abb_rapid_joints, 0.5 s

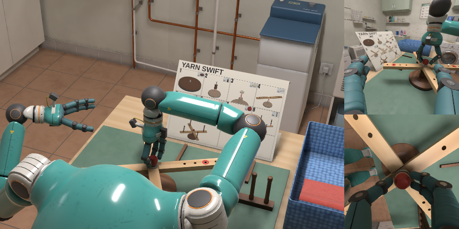R joints 116 37 -66 107 -80 97 -78, 390 27 149, 0 1 -100, 100 -9 -1, 33, tips 0 -26 145, 12 24 146, -12 25 147. L joints 28 37 40 121 -68 81 -126, 429 267 231, 43 -90 -7, -90 -43 0, 126, tips 0 75 145, 12 -74 147, -12 -74 147. Torso joints 416. Base. Camera -822 -457 1225, 78 27 -57, 34 -94 2
T_ROB_R: MoveAbsJ [115.9,37.0,-66.2,106.7,-79.6,96.5,-78.5], vmax, fine, tool0;
T_ROB_R: g_MoveTo 33.2;
T_ROB_R: Set_thumb [0.0,-25.7,145.3];
T_ROB_R: Set_index [11.5,24.4,146.5];
T_ROB_R: Set_middle [-11.5,24.8,146.6];
T_ROB_L: MoveAbsJ [28.3,37.3,39.7,120.6,-68.1,81.1,-125.8], vmax, fine, tool0;
T_ROB_L: g_MoveTo 126.1;
T_ROB_L: Set_thumb [0.0,75.2,145.4];
T_ROB_L: Set_index [11.5,-74.1,146.5];
T_ROB_L: Set_middle [-11.5,-74.1,146.5];
Set_torso [415.7];
Set_base [0.0,0.0,0.0];

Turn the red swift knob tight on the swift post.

T_ROB_R: MoveAbsJ [113.6,36.0,-63.1,106.4,-81.0,99.8,-141.6], vmax, fine, tool0;
T_ROB_R: g_MoveTo 31.1;
T_ROB_R: Set_thumb [0.0,-23.2,145.3];
T_ROB_R: Set_index [11.5,21.7,146.4];
T_ROB_R: Set_middle [-11.5,22.4,146.6];
T_ROB_L: MoveAbsJ [28.5,37.5,39.8,120.6,-68.0,81.1,-125.6], vmax, fine, tool0;
Set_torso [414.8];
